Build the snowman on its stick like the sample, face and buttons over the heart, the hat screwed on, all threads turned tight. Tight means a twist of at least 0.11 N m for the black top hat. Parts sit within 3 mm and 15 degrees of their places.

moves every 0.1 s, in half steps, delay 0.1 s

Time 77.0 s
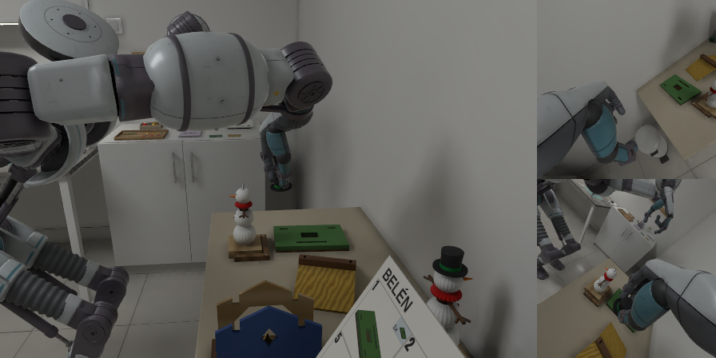C519 R503570454510599507465497594021t522537653i534579654m509579654e411518384 L468549557501600500400501499041t522484647i522399648m509446593e418512669

R476500538499460504500t502513497i498493498m499495498
R477502539497460503500
R476502538497460503500
R474502539497458503500i499492498
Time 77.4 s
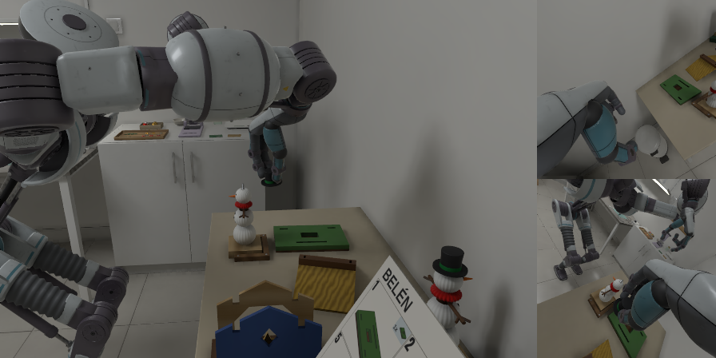C519 R498570462506600507440498580021t522537653i533579654m508579654e418515390 L468549557501600500400501499041t522484647i522399648m509446593e418512669

R474502539497458503500
R473504541496460501500
R470506543496460501500
R466506545494460503500
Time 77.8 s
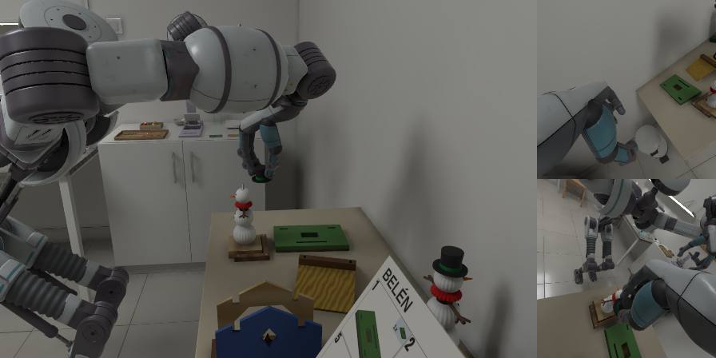C519 R493570470503600507420499560021t522537653i533579654m508579654e424511396 L468549557501600500400501499041t522484647i522399648m509446593e418512669

R463510545493462504500
R464512543491466503500
R467512538493472501500
R474508531494478503500t501512497
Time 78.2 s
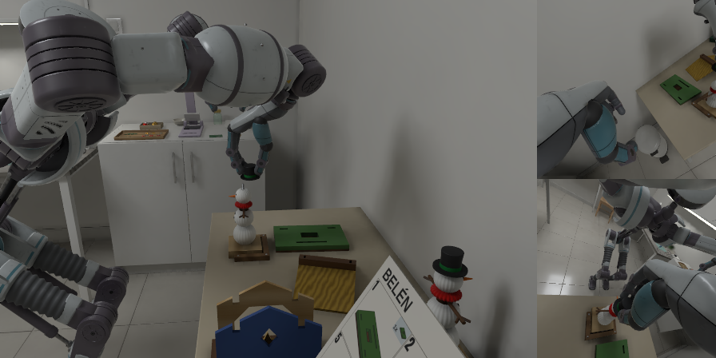C519 R486572479500600502407500537021t522537653i533579654m508579654e430508402 L468549557501600500400501499041t522484647i522399648m509446593e418512669

R481506518497486503500
R491504508499494501500
hold
hold
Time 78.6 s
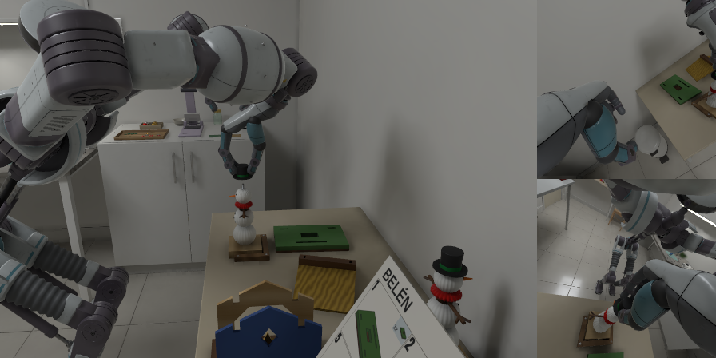C519 R482573482499600500404499529021t522537653i533579654m508579654e431507404 L468549557501600500400501499041t522484647i522399648m509446593e418512669

hold
hold
R500502500
R501506499
R501510499
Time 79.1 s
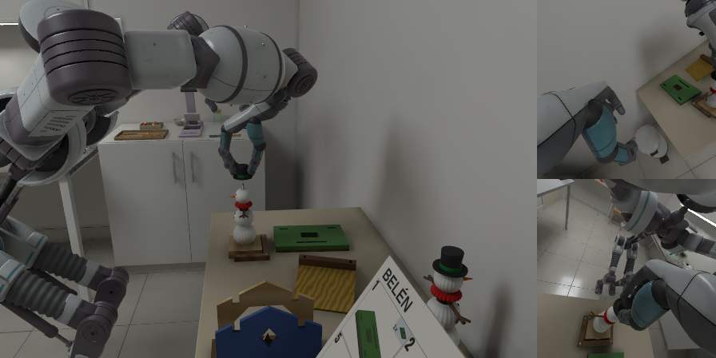C519 R482574482499600500404499529021t522537653i533579654m508579654e431507404 L468549557501600500400501499041t522484647i522399648m509446593e418512669

R501512499
R500512500
R500512500
R500510500
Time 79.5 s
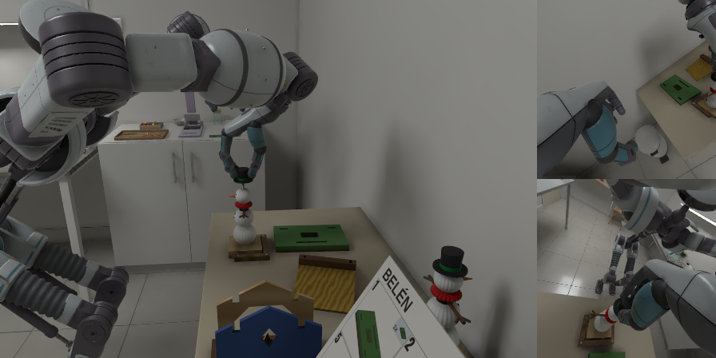C519 R483576482499600500404499529021t522537653i533579654m508579654e432508404 L468549557501600500400501499041t522484647i522399648m509446593e418512669

R500510500
R500510500
R500512500
R500510500
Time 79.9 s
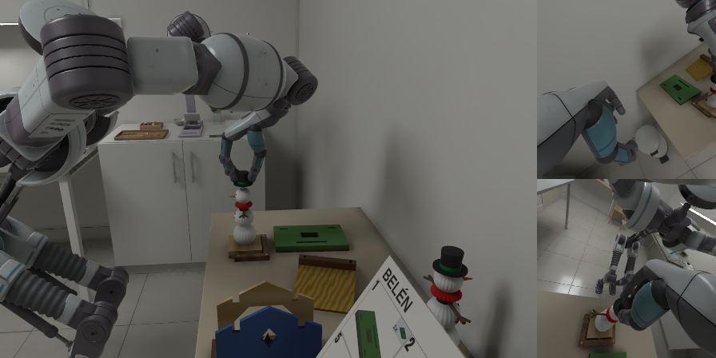C519 R483578482499600500404499529021t522537653i533579654m508579654e432509404 L468549557501600500400501499041t522484647i522399648m509446593e418512669

R500510500
R500510500
R500510500
R500508500t500509497i499494498m501497499
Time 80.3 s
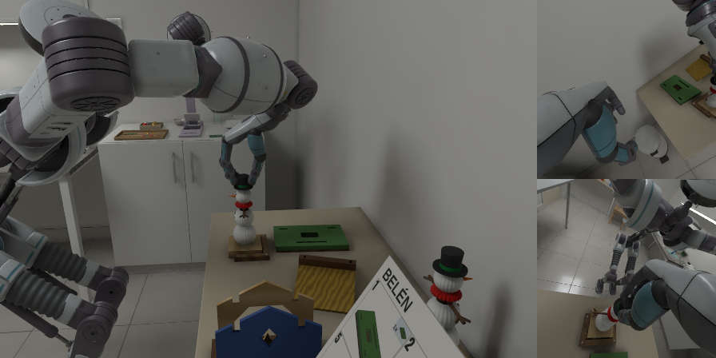C519 R483580482499600500404499529021t522537653i533579654m508579654e432510404 L468549557501600500400501499041t522484647i522399648m509446593e418512669

R500500500t501511497i499493498m501496499
Rt501512497m500496499
hold
hold
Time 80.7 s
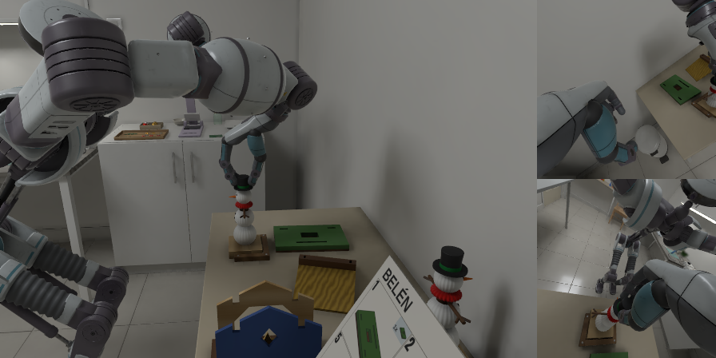C519 R483580482499600500404499529021t522537653i534578654m509579654e432510404 L468549557501600500400501499041t522484647i522399648m509446593e418512669

hold
hold
R500500500501532499500
R500500500500566497500t501516496i499491498m500494498
R499502496501594499500t502517495i498490497
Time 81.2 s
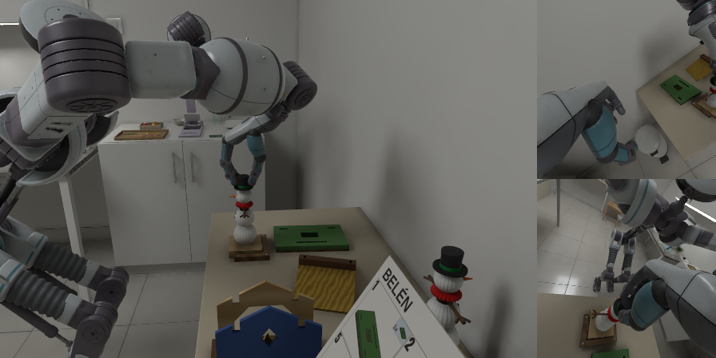C519 R483580482500600500413500549021t521537653i534578654m509579654e429511400 L468549557501600500400501499041t522484647i522399648m509446593e418512669

R499502496501606499500t502518495m500493497
R500502497503612500500
R499502499503612500500
R497502500503606500500
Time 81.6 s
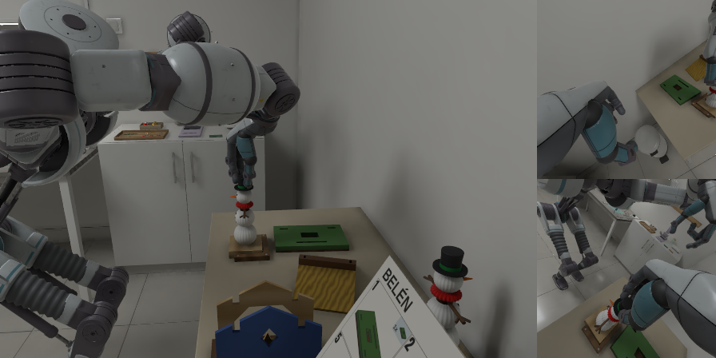C519 R483580482500600499469501595020t521537653i533578654m509578654e412515386 L468549557501600500400501499041t522484647i522399648m509446593e418512669

R497502500503600497500
R497502500503592497500
R497502500503584497500
R497502500501578499500
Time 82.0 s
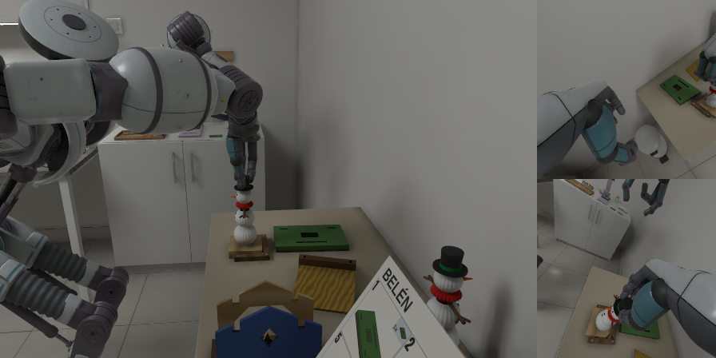C519 R482581482500600500526500597020t521537653i533578654m509578654e400517379 L468549557501600500400501499041t522484647i522399648m509446593e418512669

R499502501501574499500
R499502501501572499500e462448507
R497502500500570497500e466416525
R497502500499568499500
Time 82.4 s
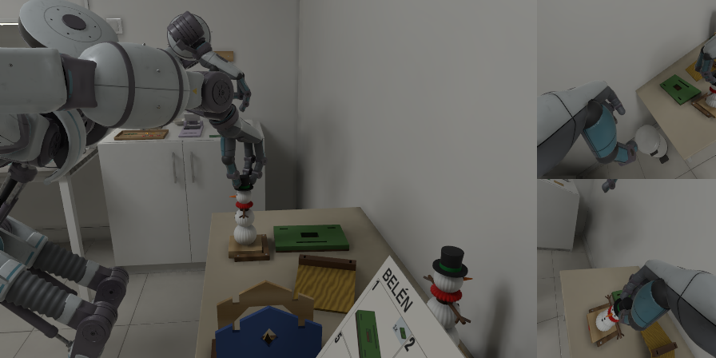C519 R482581482500600500574500567020t521537653i533578654m509579654e389507379 L468549557501600500400501499041t522484647i522399648m508446593e418512669

R497502500499566499500
R500502500500566500500e504444533
R500502500499568499500e524486516
R500504500499576499500e548510512
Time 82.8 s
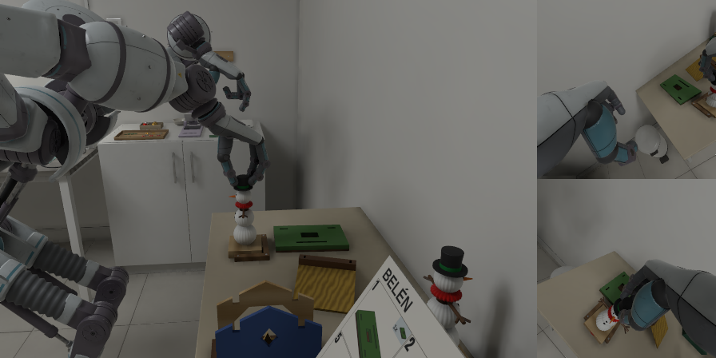C519 R482581482500600500595500532020t521537653i533578654m509579654e388495385 L468549557501600500400501499041t522484647i522399648m509446593e418512669

R500502500499584499500e566510522
R500502500500594500500e577478550
R500502500499602501500
R500502503497606500500e579404621
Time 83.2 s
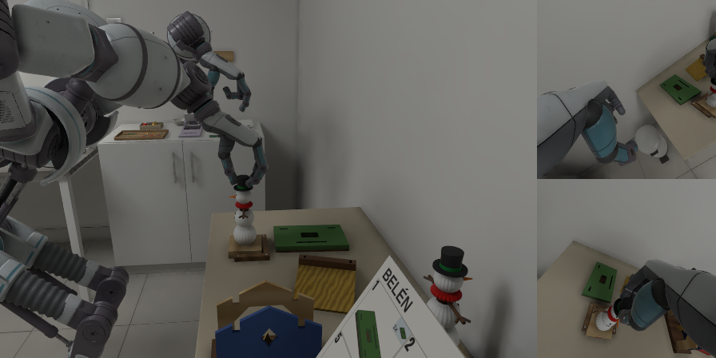C519 R482581482500600501596500473020t521537653i533578654m509579654e400496389 L468549557501600501400501499041t522484647i522399648m509446593e418512669

R500502503497610500500t504518495i499490497m500493498
R500502503497612500500e585448616
R501502501496610501500e585476599
R503502500497606503500e584512569
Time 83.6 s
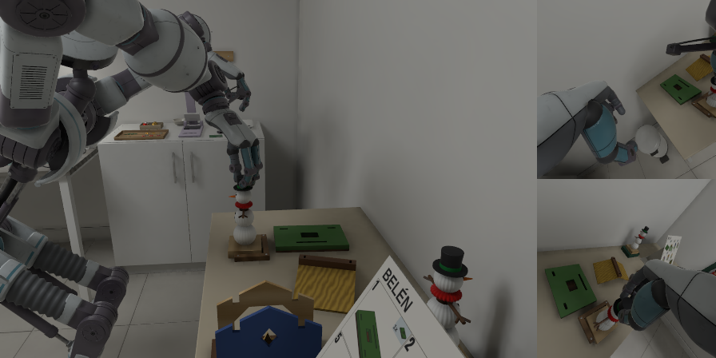C519 R482581482501600501543500410020t522537653i534578654m509579654e419480415 L468549557501600500400501499041t522484647i522399648m509446593e418512669

R501502501499596501500e567518552
R500502500499576501500
R500500500499542501500
R500500500499516501500
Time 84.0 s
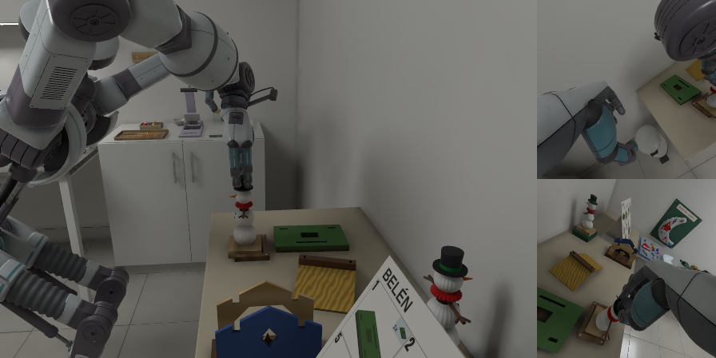C519 R482581483500600500492500400020t522537653i534578654m509578654e428482423 L468549557501600500400501499041t522484647i522399648m509446593e418512669

hold
hold
Rt502515496i498491498m499494498
Rt501506498i499496499m500498499
Rt500499500i500500499m501500500
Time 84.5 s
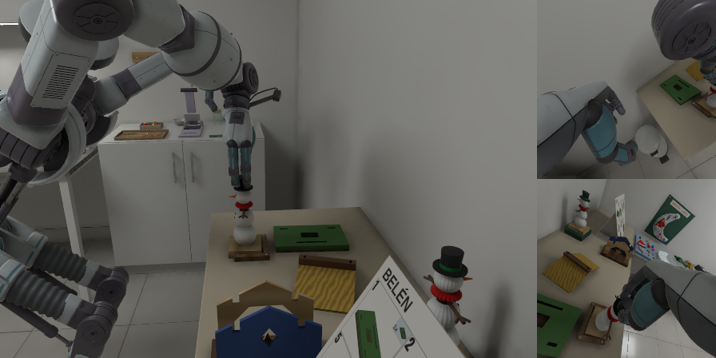C519 R482581483500600500491500400021t522537653i534578655m509578654e429482424 L468549557501600500400501499041t522484647i522399648m509446593e418512669

R500502500500498500500i500501500m500501500
Ri500501500m500501500
R500500500500494500500t500499500i500501500m500501500
R500500500500466500500t500498500i500502500m500503500
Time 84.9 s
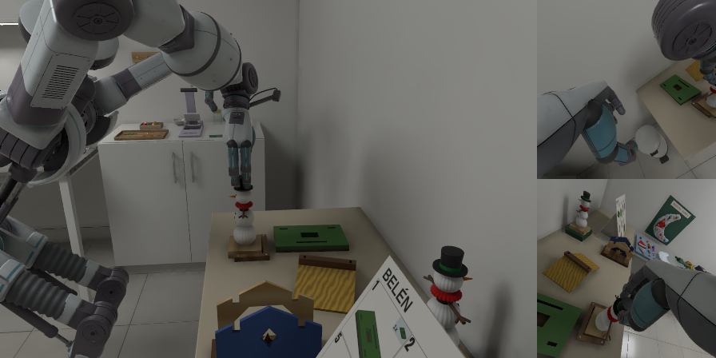C519 R482581483500600500492500400024t522535653i534580655m509580654e429482423 L468549557501600500400501499041t522484647i522399648m509446593e418512669

R499502499500432500500t500494500i500506500m500507500e474514453
R497500497500404500500i500506500m500507500
R497500497500390500500t500497500i500504500m500504500
R497498500500384500500e432560385
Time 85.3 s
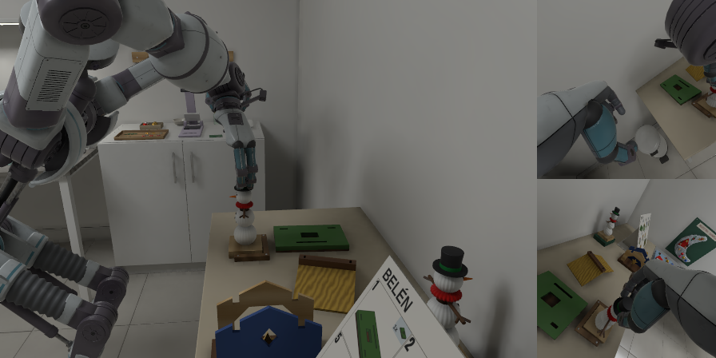C519 R482581482500600499541499409036t522530653i534586654m509587654e421486411 L468549557501600500400501499041t522484647i522399648m509446593e418512669

R497500500500382500500m500499500
R499500499503388500500
R499500499503392500500
R499500499504400499500
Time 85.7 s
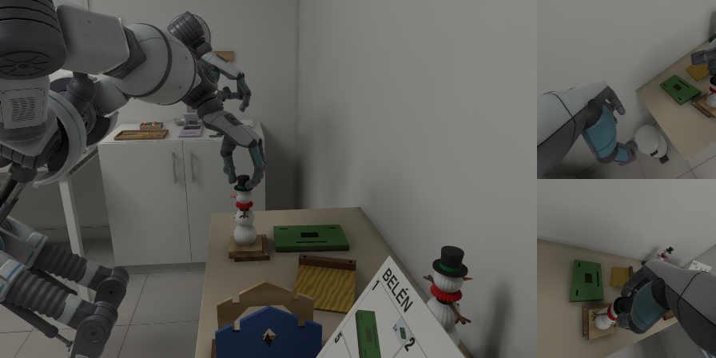C519 R482581482499600498594500465036t522530653i534586654m509586654e406503388 L468549557501600500400501499041t522484647i522399648m509446593e418512669

R501500499503408497500e433598420
R501500499501412499500
R503498500503416500500
R503500500503422500500
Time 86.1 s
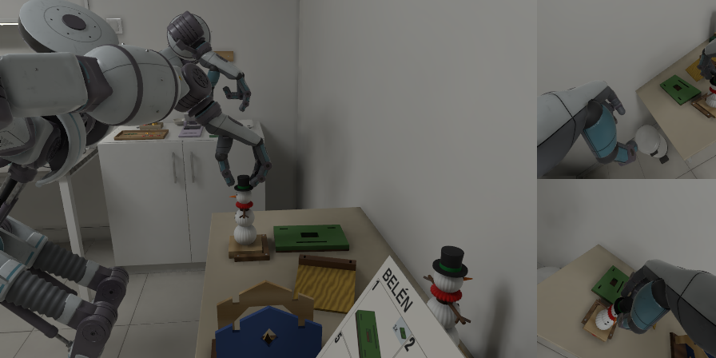C519 R482581482500600498596500528036t522530653i534586654m509586654e395520376 L468549557501600500400501499041t522484647i522399648m508446593e418512669

R504500499503424500500
R501500499503424500500
R501498499501424501500
R503498500501424501500
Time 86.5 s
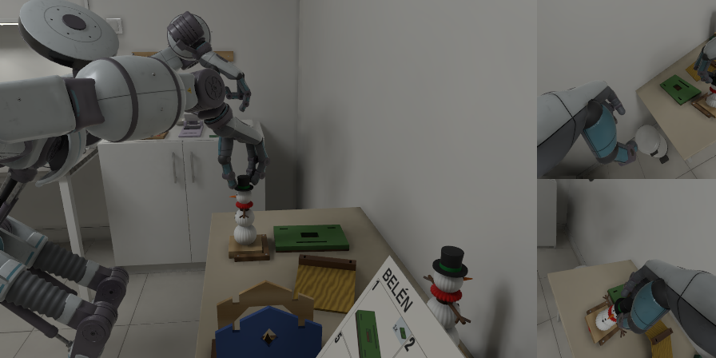C519 R482581482501600499568500573036t522530653i534586654m509586654e394526374 L468549557501600500400501499041t522484647i522399648m509446593e418512669

R503498500501422501500
R503500500501422501500e545498520
R501500501500420503500
R501500501500412503500
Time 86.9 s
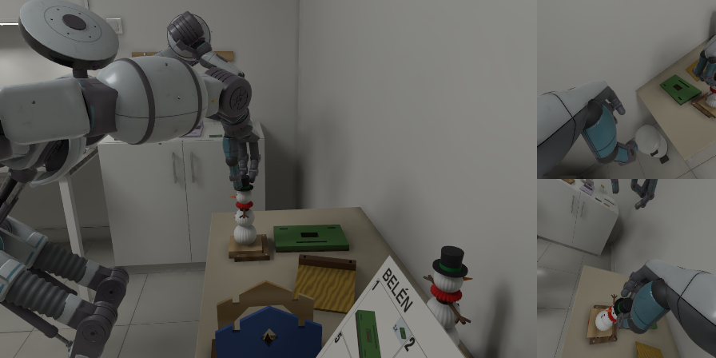C519 R482581482502600499520500598036t522530653i534586654m509586654e402525377 L468549557501600500400501499041t522484647i522399648m509446593e418512669

R503500503500404503500
R503500503500394503500
R503500503499388501500
R501498504497384503500
